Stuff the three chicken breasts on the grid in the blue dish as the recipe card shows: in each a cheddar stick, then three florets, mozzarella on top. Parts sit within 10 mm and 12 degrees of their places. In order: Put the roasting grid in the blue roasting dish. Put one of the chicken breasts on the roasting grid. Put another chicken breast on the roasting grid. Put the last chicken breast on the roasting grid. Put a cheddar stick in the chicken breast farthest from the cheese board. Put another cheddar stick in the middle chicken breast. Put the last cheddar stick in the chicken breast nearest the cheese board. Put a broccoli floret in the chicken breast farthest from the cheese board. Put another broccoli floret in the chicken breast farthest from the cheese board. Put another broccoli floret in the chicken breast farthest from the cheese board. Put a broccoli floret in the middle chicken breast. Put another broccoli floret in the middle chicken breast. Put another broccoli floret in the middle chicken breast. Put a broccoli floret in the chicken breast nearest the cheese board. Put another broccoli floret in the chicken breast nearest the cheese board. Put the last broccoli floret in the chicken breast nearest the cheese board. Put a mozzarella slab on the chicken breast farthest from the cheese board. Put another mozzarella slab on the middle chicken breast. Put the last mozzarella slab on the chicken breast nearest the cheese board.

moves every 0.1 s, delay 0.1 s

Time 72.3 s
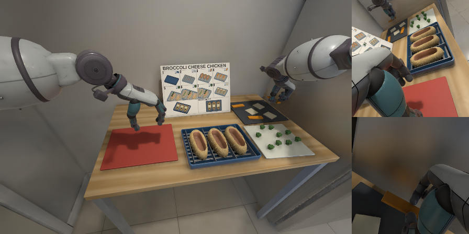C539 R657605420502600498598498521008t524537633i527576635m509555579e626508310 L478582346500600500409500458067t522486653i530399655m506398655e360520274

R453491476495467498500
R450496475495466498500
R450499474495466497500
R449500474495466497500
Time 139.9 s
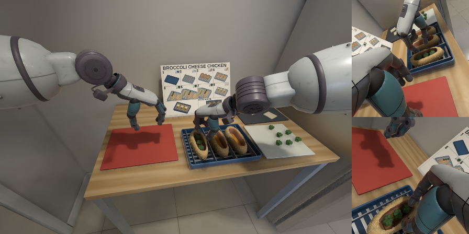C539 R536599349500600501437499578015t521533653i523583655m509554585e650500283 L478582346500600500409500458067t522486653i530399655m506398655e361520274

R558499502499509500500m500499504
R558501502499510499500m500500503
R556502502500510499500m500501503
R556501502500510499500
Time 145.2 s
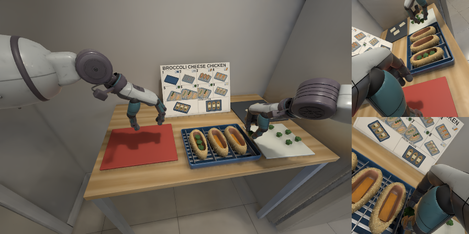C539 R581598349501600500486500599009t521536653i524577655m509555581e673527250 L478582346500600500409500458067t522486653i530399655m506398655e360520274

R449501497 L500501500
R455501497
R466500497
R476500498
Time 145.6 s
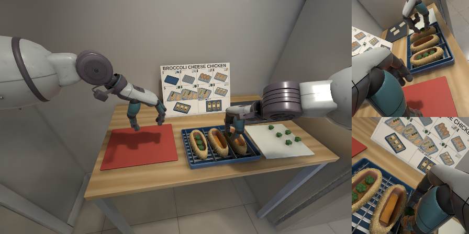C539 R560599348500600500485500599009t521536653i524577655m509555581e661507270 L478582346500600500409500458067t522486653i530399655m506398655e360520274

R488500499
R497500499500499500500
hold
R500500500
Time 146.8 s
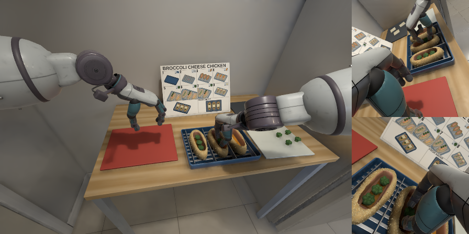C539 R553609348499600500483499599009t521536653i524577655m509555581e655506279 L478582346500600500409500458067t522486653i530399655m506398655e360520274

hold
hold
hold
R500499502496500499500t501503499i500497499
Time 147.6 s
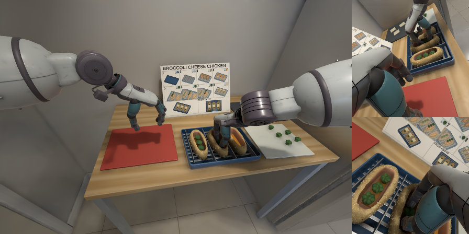C539 R553611348502599489483511598011t522535653i524578655m509555581e651502283 L478582346500600500409500458067t522486653i530399655m506398655e360520274

R500496499483500497500t500499500i500501500
R500496497483500497500t500498500i500502500
R500497496484500497500
R500498494488500498500i500503500m500500502
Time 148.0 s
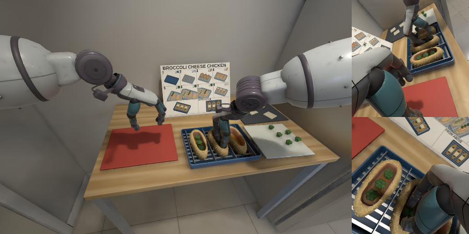C539 R553609346505594467484534593013t521533653i524580655m509555581e644495287 L478582346500600500409500458067t522486653i530399655m506398655e360520274

R500498494492500499500t500501500i499502500m500498505
R501497497m500498505
R501494501m500498505
R501485502m500499504
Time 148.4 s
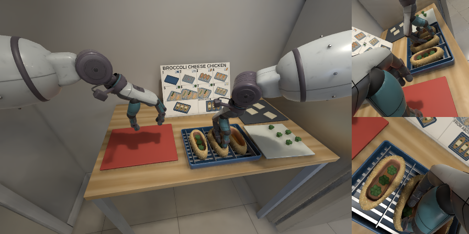C539 R553608344506590457485543589013t522534653i523582655m509553586e641493290 L478582346500600500409500458067t522486653i530399655m506398655e360520274

R503477501m500500503
R518475504503505500500m500500503
R536479508506510500500
R550488511507513501500m500501502
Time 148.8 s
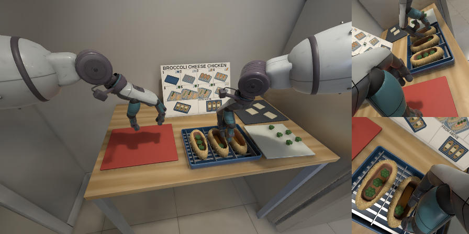C539 R556600345506591459487541590013t522534653i523582655m509553589e644491284 L478582346500600500409500458067t522486653i530399655m506398655e361520274

R555496513508513500500m500501502e537524461
R556500514508513499500e534529463
R556501514509514498500m499501502e531532464
R555501513509514498500
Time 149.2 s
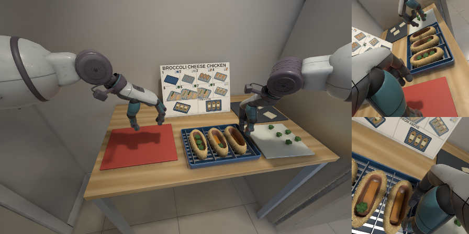C539 R580597352497596471507530595013t522534653i523582655m509553592e659500268 L478582346500600500409500458067t522486653i530399655m506398655e360520274

R555501513509514498500
R556501513508514497500
R556502513508514496500
R556504513508514496500
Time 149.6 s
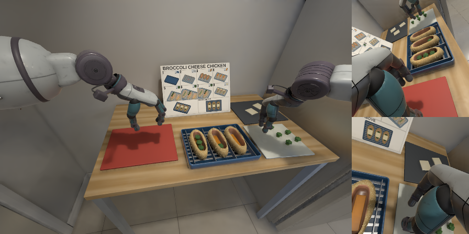C539 R603597358494598483527517595014t522534653i523582655m508554593e670516254 L478582346500600500409500458067t522486653i530399655m506398655e360520274

R554506513508513496500
R549510512508512495500
R543513511507511495500
R532513508505509496500
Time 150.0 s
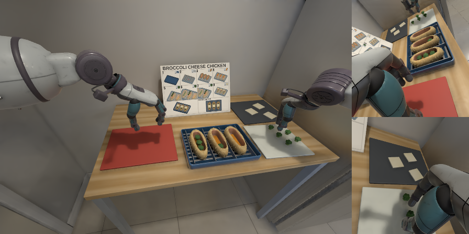C539 R623600363496600494543507590014t522534653i523582655m508554593e675533244 L478582346500600500409500458067t522486653i530399655m506398655e360520274

R522511506503507497500
R511507503502504498500
hold
hold
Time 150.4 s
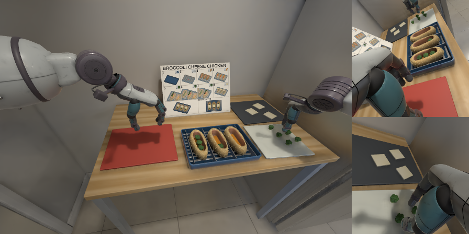C539 R633604366499600499552501585014t522534653i523582655m508554593e675539242 L478582346500600500409500458067t522486653i530399655m506398655e360520274

hold
R501508500t500497500i500503500
R501517500500500499500t500494500i499506500
R500524500
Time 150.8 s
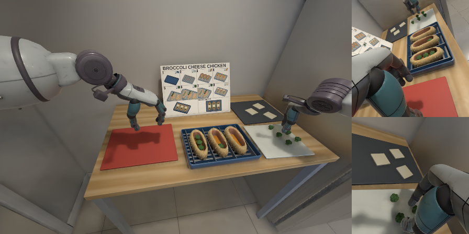C539 R633607366500600499552501585015t521533653i523583655m508554593e675539242 L478582346500600500409500458067t522486653i530399655m506398655e360520274

R500525499501500499500t500496500
R500521499
R500516499
R500508500
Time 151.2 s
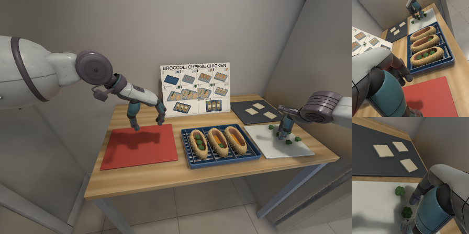C539 R633615365501600500552500585022t521528653i522588655m508554593e675536243 L478582346500600500409500458067t522486653i530399655m506398655e360520274

hold
hold
hold
R500499501500500501500t500505500i501494500
Rt500506500i501493500
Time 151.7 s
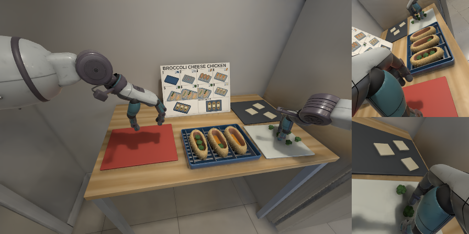C539 R633617365501600500552499585023t521528653i522588655m508554593e675535244 L478582346500600500409500458067t522486653i530399655m506398655e360520274

Rt500506500i501493500
Rt500505500i501493500
Rt500504500i501493500
R500499500t500501500i500496500
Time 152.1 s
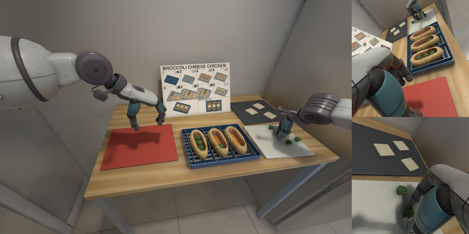C539 R633617366500600500552500585013t521534653i523580655m508554593e675535244 L478582346500600500409500458067t522486653i530399655m506398655e360520274

Rt500503499i500496498m500500499
Rt501506498i501494497m501499496
hold
R500498500t501508499i501493499m500500496
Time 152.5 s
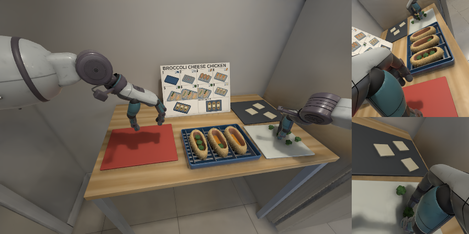C539 R633617366500600500552500585011t521534653i524578655m508554592e675535244 L478582346500600500409500458067t522486653i530399655m506398655e360520274

R500491500m500500496
R499483500m500500496
R497471500500499501500m500500496
R493464499499497501500
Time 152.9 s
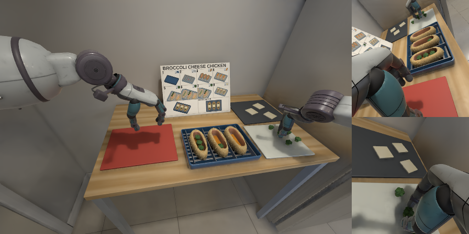C539 R633613366500600500552500585010t522535654i524578655m509554587e675537243 L478582346500600500409500458067t522486653i530399655m506398655e360520274

R478466497499493500500m500500496
R462474495500489499500
R451485493500487499500e496473513
R446494493500486500500m500501499e494467516
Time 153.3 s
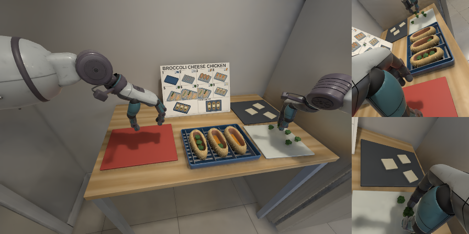C539 R627601365500600500546500589010t522535654i524578655m509554583e675536243 L478582346500600500409500458067t522486653i530399655m506398655e360520274

R445500493499486501500e490463522
R445501493499487501500
R446501493500487501500
R445501493500487501500
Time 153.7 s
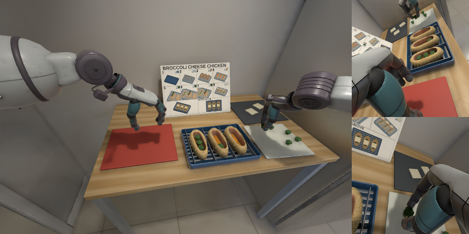C539 R602598361501600500525500597010t522535654i524578655m509555581e671520251 L478582346500600500409500458067t522486653i530399655m506398655e360520274

R445501493500486501500
R445501493500486501500
R445501494500487501500
R445502493500487501500
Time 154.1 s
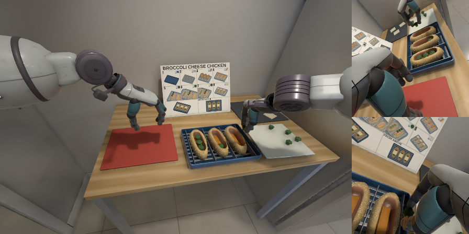C539 R579599358501600500506500600010t522535654i524578655m509555581e663506264 L478582346500600500409500458067t522486653i530399655m506398655e360520274

R450502494500487501500
R456501494500489502500
R466500496500492502500
R477501497500494501500
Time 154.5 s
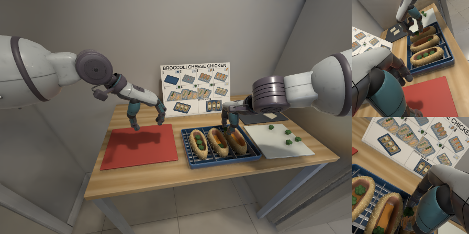C539 R558599356501600500488500599010t522535654i524578655m509555581e653496276 L478582346500600500409500458067t522486653i530399655m506398655e360520274

R488500499
hold
hold
hold
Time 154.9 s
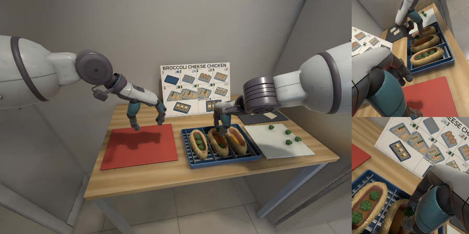C539 R552599355500600500483500599010t522535654i524578655m509555581e649494280 L478582346500600500409500458067t522486653i530399655m506398655e360520274

R500508501
R500517502499499501500
R501522501
R501523501
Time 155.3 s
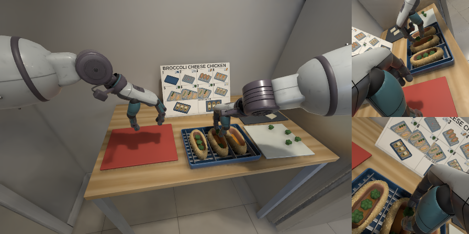C539 R552602355500600500483500598010t522535654i524578655m509555581e649496282 L478582346500600500409500458067t522486653i530399655m506398655e360520274

R500519500
R500514499
hold
R500502500
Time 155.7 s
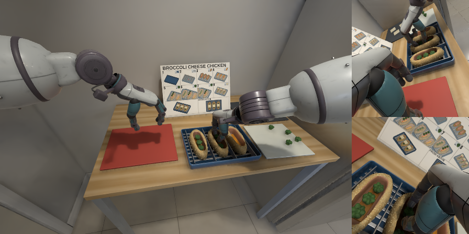C539 R552610355499600499482501598010t522535654i524578655m509555581e648500285 L478582346500600500409500458067t522486653i530399655m506398655e360520274

hold
hold
R500499499504500500500t501505499i501495499
R501498498508500501500t500502500i500498500
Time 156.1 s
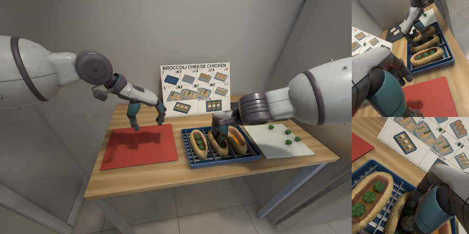C539 R552611355499600499482501598010t522535654i524578655m509555581e648500285 L478582346500600500409500458067t522486653i530399655m506398655e360520274

R501498497510500502500t500499500i500501500
R501498498512500503500
R500498500515500503500t500499500
R500497501517500503500t500499500i500501500
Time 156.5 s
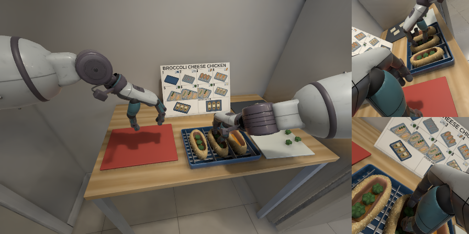C539 R552610355496599516482484597013t521534654i524579656m509555581e653507281 L478582346500600500409500458067t522486653i530399655m506398655e360520274

R500497503517500503500t500497500i499503500
R500498504516500503500
R499499506513500503500t500499500m500500502
R498499505508500502500t500502499i500501499m500501504
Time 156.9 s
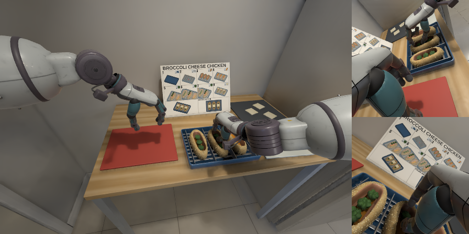C539 R552608358493592538484462591017t521531654i523582656m509555581e659518278 L478582346500600500409500458067t522486653i530399655m506398655e360520274

R499497503504500501500m500500505
R500494500t500503500m500500505
R501485499t500501500m500501505
R504478500499500500500t500501500m500500503
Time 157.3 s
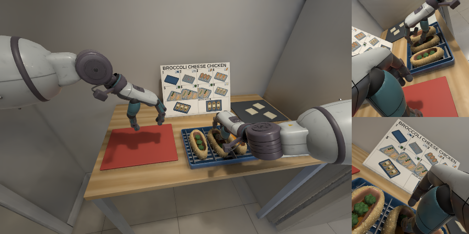C539 R551607359491590543484457589015t521533653i523583655m509555586e660520277 L478582346500600500409500458067t522486653i530399655m506398655e360520274

R519477505497500499500i500499500m500500503
R536481510494501498500m500500502
R548489514492501499500m500500502
R553495515491500499500m500500502
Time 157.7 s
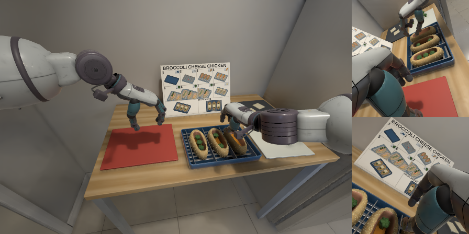C539 R562597361493593537484462591014t521534653i523582655m509555590e665519267 L478582346500600500409500458067t522486653i530399655m506398655e360520274

R555499516491500498500
R554499516492501498500m500499502
R553500516492501498500
R554501516491501498500
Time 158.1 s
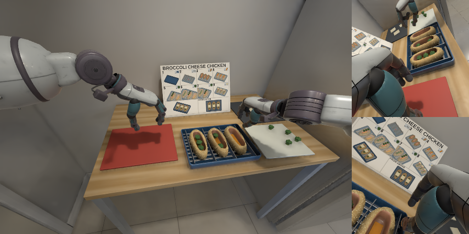C539 R581597367495596527484472595013t521534653i523582655m509555592e672527251 L478582346500600500409500458067t522486653i530399655m506398655e360520274

R554501516491501498500
R554501515492501498500
R554502515492500498500
R553505515491500498500e501501500
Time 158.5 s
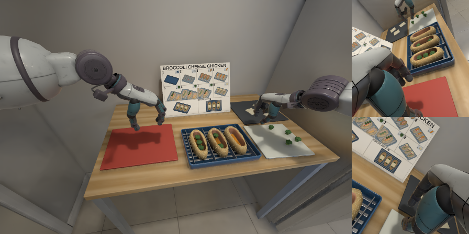C539 R607598373497599514484486598013t521534653i523582655m509554593e675534244 L478582346500600500409500458067t522486653i530399655m506398655e360520274

R548508515492501498500
R541512513493501498500
R531512510495500498500
R521510506497500499500
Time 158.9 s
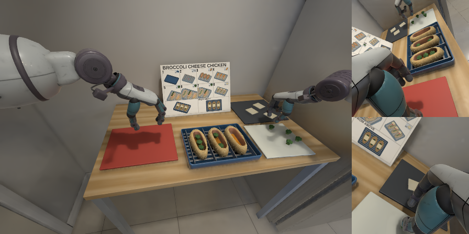C539 R627601378499600502484498599013t521534653i523582655m509554593e674532246 L478581346500600500409500458067t522486653i530399655m506398655e360520274

R511506503
hold
hold
hold
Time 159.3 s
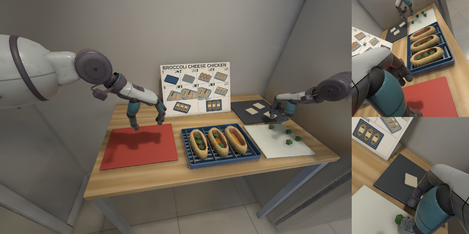C539 R631604379499600500484499599013t521534653i523582655m509554593e673530247 L478581346500600500409500458067t522486653i530399655m506398655e360520274

R500508499t500496500i499504500
R501517498499500499500t500493500i499507500
R501524498t500494500i499506500
R500525500
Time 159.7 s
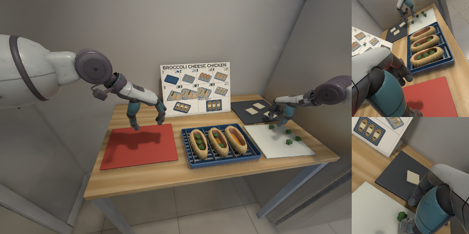C539 R631608379501600500484500599020t521530653i522586655m509554593e673530248 L478581346500600500409500458067t522486653i530399655m506398655e360520274

R500522500
R500516500
R500508500
hold
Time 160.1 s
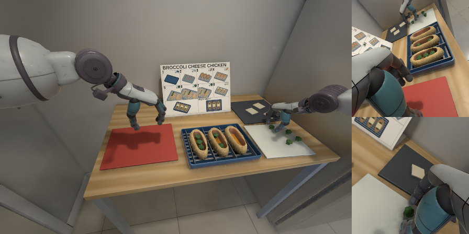C539 R631616379501600499484501599022t521528653i522588655m509554593e673528250 L478581346500600500409500458067t522486653i530399655m506398655e360519274

hold
Rt500502500i500498500
R501500500500501501500t500506500i501495500
hold
Ri501495500
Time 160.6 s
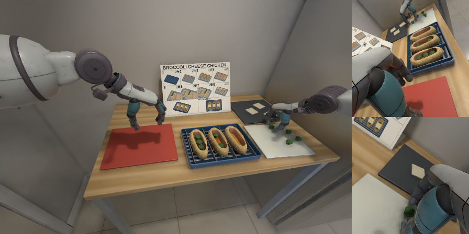C539 R631616379500600500485500599018t521531653i523585655m509554593e673528250 L478581346500600500409500458067t522486653i530399655m506398655e360520274

R500499500t500504500i500495500
hold
Rt500503500i500495500
Rt500504500i501495500
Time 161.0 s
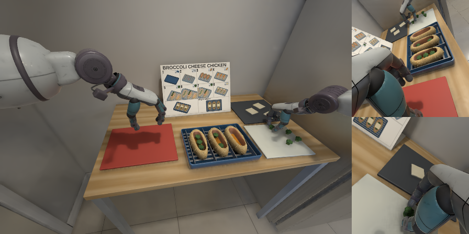C539 R631616379500600500485500599011t522536653i523580655m509554593e673528250 L478581346500600500409500458067t522486653i530399655m506398655e360520274

R500499500t500501500i500498500
R500498500t500505499i501496499m500500497
R500492499i500495498m500499496
R500483499t500508498i501493498
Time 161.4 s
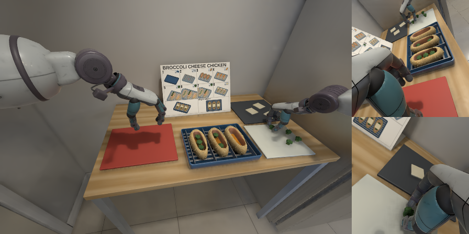C539 R631616379500600500485500599009t522536653i523579655m509554592e673528250 L478581346500600500409500458067t522486653i530399655m506398655e360520274

R498470499m500500496
R493463497500502500500m500500496
R478466492500505500500m500500496
R462475487500508500500t501506499m500500496
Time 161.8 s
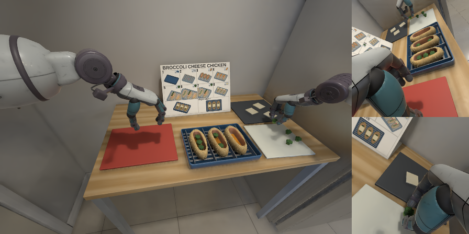C539 R630605378500600500486500599008t521537653i523578655m509554587e674530247 L478581346500600500409500458067t522486653i530399655m506398655e360520274

R452486484500510499500e498490506
R448494482500510499500m500500497
R448501481499510500500m500501497
R448501482499510500500
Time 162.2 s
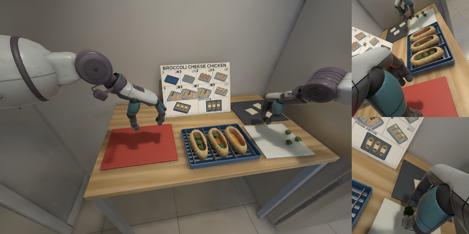C539 R609598371500600501501499600008t522537653i523578655m509554583e673528249 L478582346500600500409500458067t522486653i530399655m506398655e360520274

R447501482499509500500
R447501481500509500500e482468531
R448502481500510501500e477469535
R448502481500510501500e472468539
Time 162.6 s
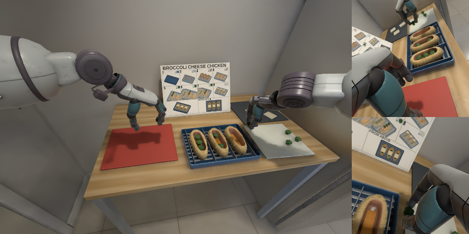C539 R587599363500600500516500599009t522537653i523578655m509555581e667514260 L478582346500600500409500458067t522486653i530399655m506398655e360520274

R448501482499510500500e467467543
R448501482499509500500
R451501483499509500500
R457501485500508500500
